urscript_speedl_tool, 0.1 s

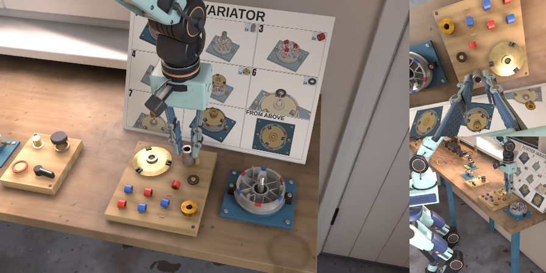R -44 580 558, 0 100 0, -97 0 22, 23. Camera 1415, -1 71 71, 100 1 0

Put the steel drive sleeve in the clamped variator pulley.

speedl(in_tool([0.022, -0.061, -0.159, 0.00, 0.00, 0.00]), a=5)
rq_move(229)
